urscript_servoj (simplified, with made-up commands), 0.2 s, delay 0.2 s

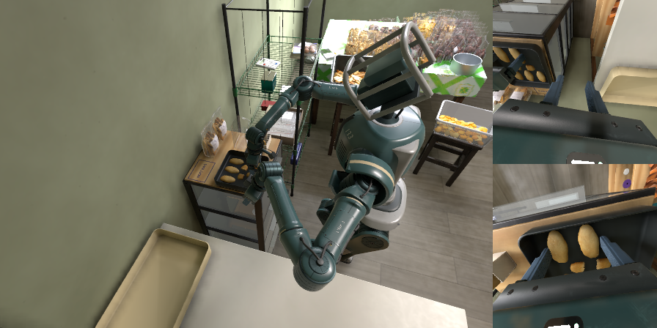R joints 93 -1 -108 72 -83 73 -116, 481 64 909, 4 1 -100, -13 99 1, 92. L joints 113 82 -102 134 -98 79 -132, 393 304 1048, 41 -4 -91, 9 100 0, 42. Torso joints 410. Base. Camera 100 809 1874, 33 -58 -74, -90 -42 -8
right: servoj([1.6280, -0.0173, -1.8854, 1.2504, -1.4443, 1.2683, -2.0305])
right: rq_move(42)
left: servoj([1.9668, 1.4392, -1.7786, 2.3385, -1.7163, 1.3749, -2.3113])
left: rq_move(158)
set_torso([0.410])
set_base([0.000, 0.000, 0.0000])

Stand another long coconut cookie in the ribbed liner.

right: servoj([1.7413, 0.0254, -2.0315, 1.6118, -1.8865, 1.0689, -1.5420])
set_base([0.000, 0.000, -0.0002])
